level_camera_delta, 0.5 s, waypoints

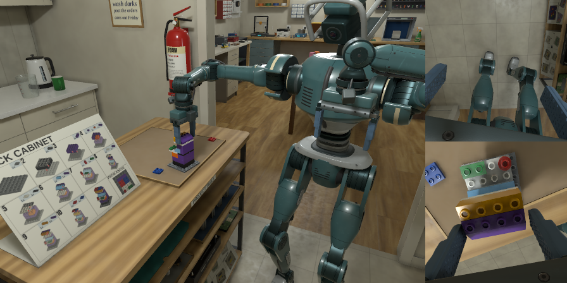R -113 474 1041, 0 100 0, 60 0 80, 73. L 319 311 664, 0 100 0, -77 0 64, 110. Base. Camera 613, -1 43 90, 100 1 0

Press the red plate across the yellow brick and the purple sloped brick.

R502433507500477500471 L499500500 B500500500
